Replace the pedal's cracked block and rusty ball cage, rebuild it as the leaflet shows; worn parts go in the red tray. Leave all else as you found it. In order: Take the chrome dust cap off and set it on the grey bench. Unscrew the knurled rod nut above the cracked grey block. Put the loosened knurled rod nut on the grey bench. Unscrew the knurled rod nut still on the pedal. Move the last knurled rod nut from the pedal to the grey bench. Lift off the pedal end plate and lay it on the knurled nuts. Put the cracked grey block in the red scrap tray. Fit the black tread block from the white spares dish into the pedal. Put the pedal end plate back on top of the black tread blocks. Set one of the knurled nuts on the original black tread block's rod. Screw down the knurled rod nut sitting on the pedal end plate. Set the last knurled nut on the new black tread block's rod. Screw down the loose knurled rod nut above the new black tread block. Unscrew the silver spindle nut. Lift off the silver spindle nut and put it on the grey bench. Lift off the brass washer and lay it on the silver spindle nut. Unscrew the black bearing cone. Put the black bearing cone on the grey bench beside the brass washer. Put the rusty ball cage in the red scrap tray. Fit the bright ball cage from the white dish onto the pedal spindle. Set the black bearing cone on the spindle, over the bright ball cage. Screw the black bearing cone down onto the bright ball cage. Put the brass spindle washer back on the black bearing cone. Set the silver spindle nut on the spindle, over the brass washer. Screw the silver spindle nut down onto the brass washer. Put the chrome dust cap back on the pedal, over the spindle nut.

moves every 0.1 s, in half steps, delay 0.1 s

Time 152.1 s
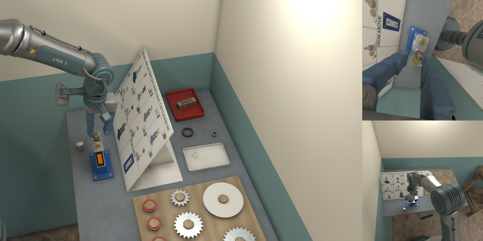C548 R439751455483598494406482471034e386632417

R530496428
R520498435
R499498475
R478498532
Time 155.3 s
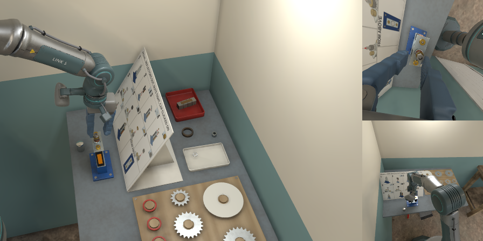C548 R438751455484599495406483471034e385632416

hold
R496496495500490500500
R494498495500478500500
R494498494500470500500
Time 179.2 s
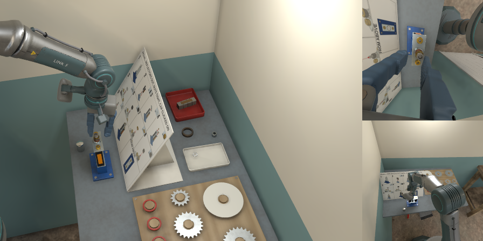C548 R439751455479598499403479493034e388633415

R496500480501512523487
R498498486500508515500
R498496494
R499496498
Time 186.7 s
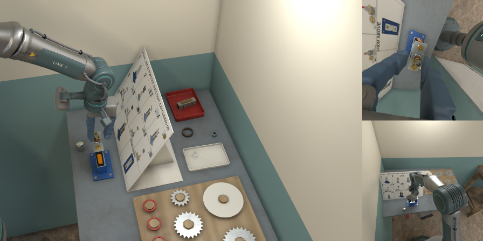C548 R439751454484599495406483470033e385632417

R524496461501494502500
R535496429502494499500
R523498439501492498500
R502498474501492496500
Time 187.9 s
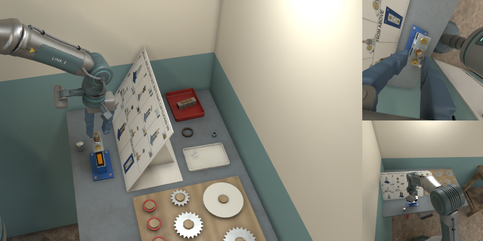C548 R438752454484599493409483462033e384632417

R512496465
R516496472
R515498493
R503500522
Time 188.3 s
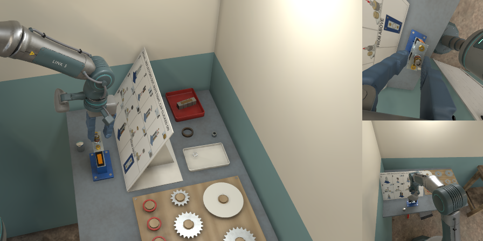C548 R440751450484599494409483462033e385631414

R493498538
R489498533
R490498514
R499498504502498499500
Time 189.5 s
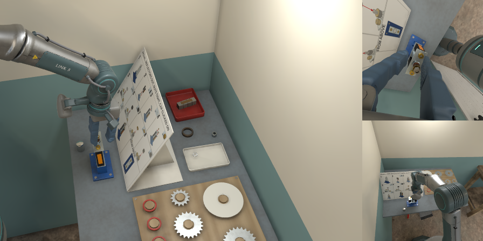C548 R442751448484598493412482456033e386631414

R503498518500494500500
R530498468502494499500
R545498436502494499500
R534498446501494498500
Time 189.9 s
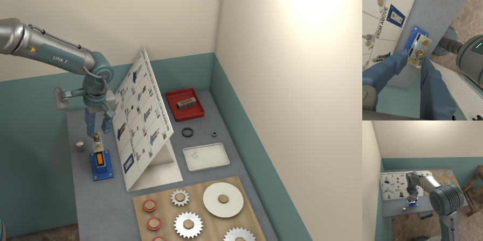C548 R439751452484598491414481452033e386632416

R502498479501494498500
R468498525499494498500
R456496553499494498500
R475498547500494500500
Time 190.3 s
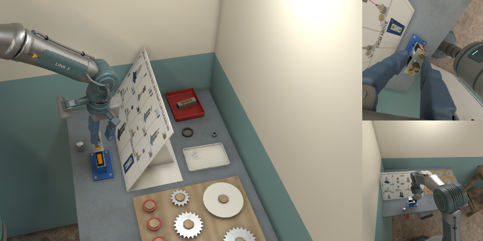C548 R441751448485599491416483448033e385631414

R503498518500494500500
R532498469501494502500
R549498441502494499500
R537498449502494499500
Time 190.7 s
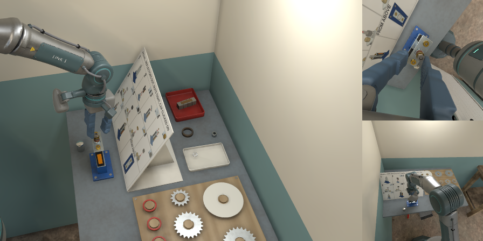C548 R439751452485598489419481445033e385632417

R504498480501494498500
R467498523499494498500
R452494548499494498500
R464496540
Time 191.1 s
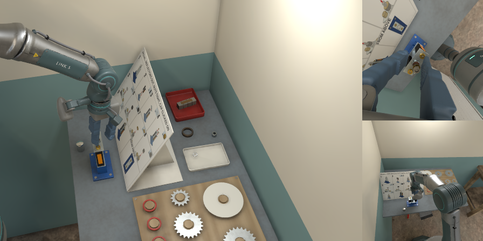C548 R442752448486598490421482441033e386632415

R486498515
hold
hold
R498498499502506499500
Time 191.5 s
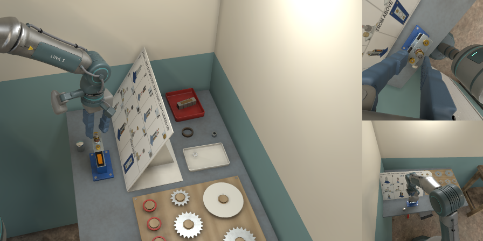C548 R438751453486598489422482440033e384631417

R496498499500512500500
R496496499500516500500
R498496501500514500500
R506498505
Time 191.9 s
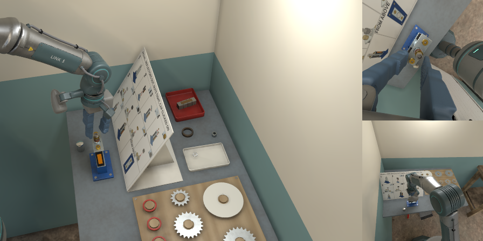C548 R437751453485598490417482447033e384631417

R518498503500500500500
R534498473500496500500
R546496444502494499500
R536498447503494497500
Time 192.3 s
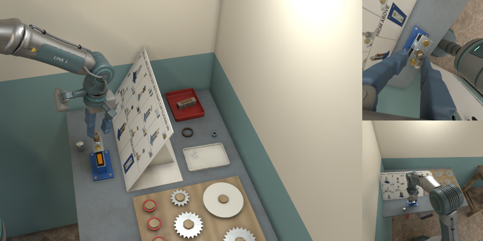C548 R439751452484598490417481447033e386633417

R504500480501494498500
R466498525
R454494554499494498500
R473494548
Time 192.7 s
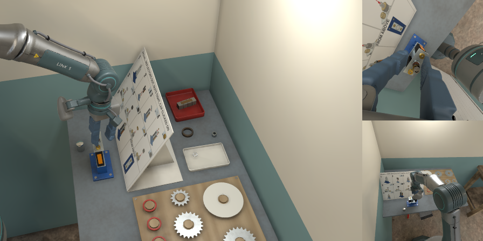C548 R442752448485598490419482444033e386632415

R501498518500494500500
R533498471
R551498442501494498500
R539500448
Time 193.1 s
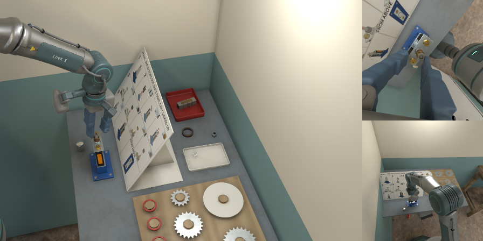C548 R441751450485598489421481441033e387633415

R507500481501494498500
R465498523500494500500
R450494549
R470494545
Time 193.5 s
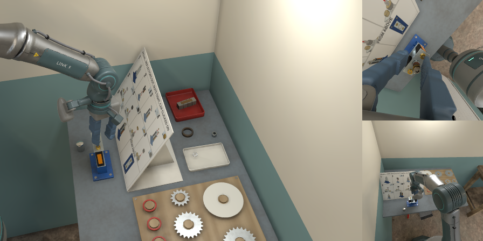C548 R441751450486598489424483438033e384631416

R501498516
R534498473
R554498446502498499500
R544500447
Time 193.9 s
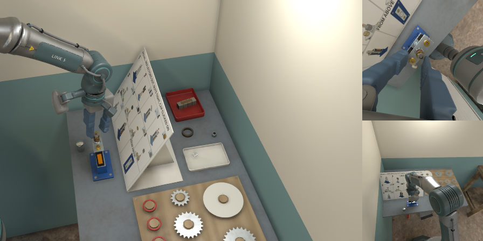C548 R439751452485598489424481438033e385632417

R513500473
R472500517
R449496551
R465494549
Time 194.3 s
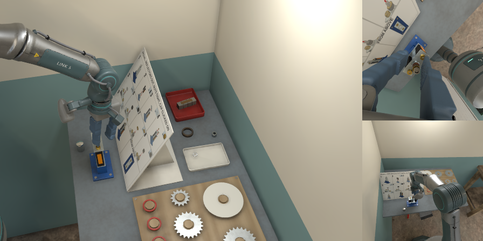C548 R443752447486598489424482437033e386632415

R500496519
R535498472
R554498446
R541498450
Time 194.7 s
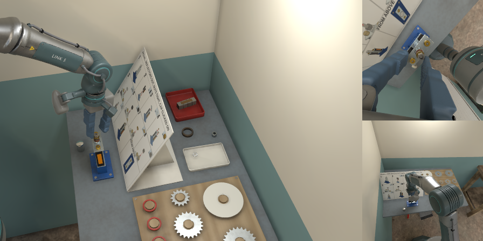C548 R439751452485598488424481438033e385632417

R506498479
R467498521
R450496549
R470496545
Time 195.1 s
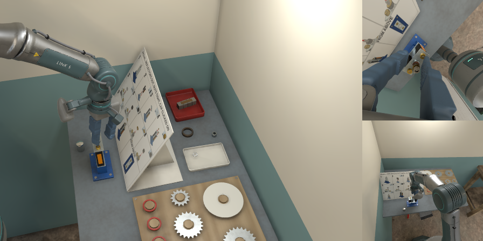C548 R442752448486598489424482437033e386632415

R501498518
R534498473
R554498446
R544498447
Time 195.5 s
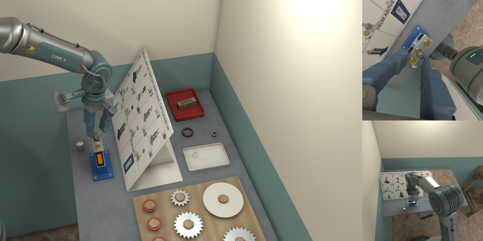C548 R439751453486598488424482438033e385632417

R512500471
R474498516
R450496549
R461494543
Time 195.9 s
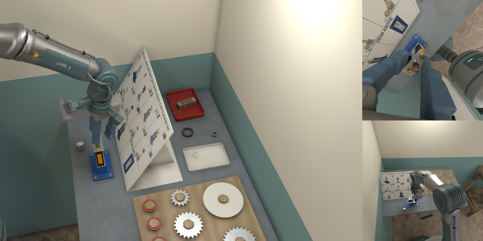C548 R442752447486598489424482437033e386632415

hold
hold
hold
R498498501500514500500
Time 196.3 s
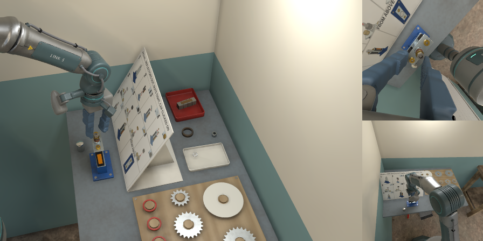C548 R438751453486598489424482437033e384631417

R499498502500530500500
R501498502500542500500
R501498504502548499500
R501498504502552499500
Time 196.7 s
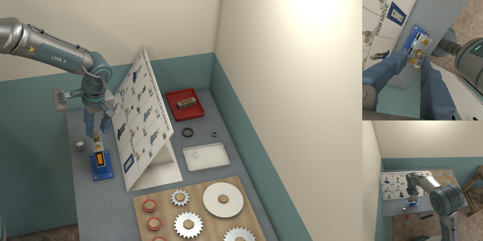C548 R438751454484598491414482452033e384632417

R501498504500552500500
R501496504500548500500
R502496506500542500500
R501496504502536499500
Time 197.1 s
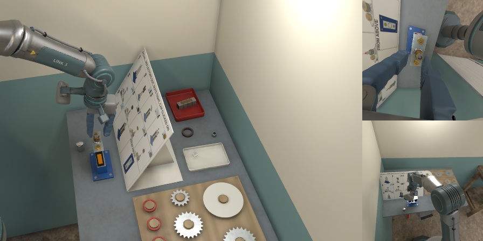C548 R439751455482598498402482489033e385632415

R502498501502528499500
R510498499
R516498491500498500500
R512498457499490498500
